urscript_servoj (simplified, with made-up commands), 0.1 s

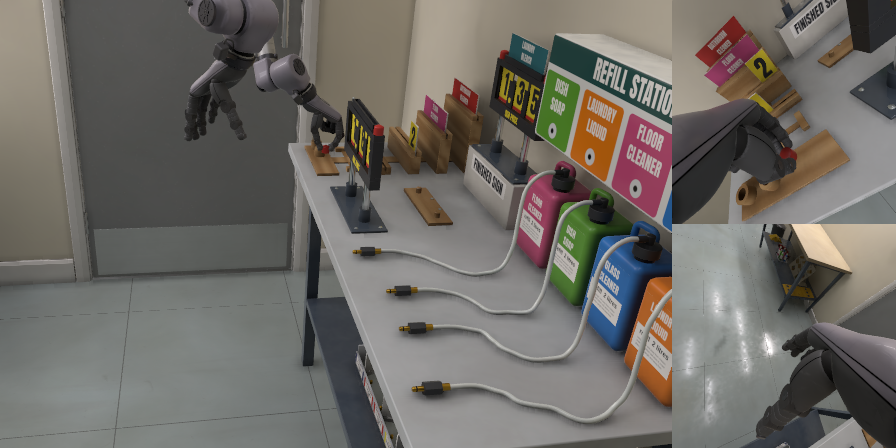R joints 52 -22 18 155 94 -15, 522 16 1024, 22 9 -97, -74 -63 -23, 96, tips 15 -12 123, 26 105 124, 5 106 125, -16 106 122, -40 102 103. L joints -37 4 75 -50 -46 123, 89 389 819, 0 -1 -100, -13 -99 1, 14, tips 15 -33 124, 22 -61 125, 5 -61 125, -11 -40 63, -27 -37 56. Torso joints 716. Base. Camera 1720 -200 1453, -83 32 -45, 33 94 6
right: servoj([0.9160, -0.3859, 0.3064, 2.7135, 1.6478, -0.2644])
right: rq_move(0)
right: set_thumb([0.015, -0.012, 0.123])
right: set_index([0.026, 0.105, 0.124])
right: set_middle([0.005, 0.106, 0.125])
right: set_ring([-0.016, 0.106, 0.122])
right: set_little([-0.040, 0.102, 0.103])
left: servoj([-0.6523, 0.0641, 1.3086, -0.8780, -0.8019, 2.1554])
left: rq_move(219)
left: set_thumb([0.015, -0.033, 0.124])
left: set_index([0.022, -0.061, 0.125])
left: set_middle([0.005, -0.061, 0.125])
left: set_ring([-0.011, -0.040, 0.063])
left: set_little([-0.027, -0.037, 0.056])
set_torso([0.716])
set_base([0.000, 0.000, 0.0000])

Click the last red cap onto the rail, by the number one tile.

right: servoj([0.9169, -0.3860, 0.3053, 2.7135, 1.6471, -0.2639])
left: servoj([-0.7390, 0.0661, 1.5671, -0.7714, -0.9229, 1.9946])
left: rq_move(254)
left: set_thumb([0.016, -0.044, 0.121])
left: set_index([0.021, -0.055, 0.124])
left: set_middle([0.005, -0.057, 0.123])
left: set_ring([-0.011, -0.040, 0.060])
left: set_little([-0.027, -0.037, 0.054])
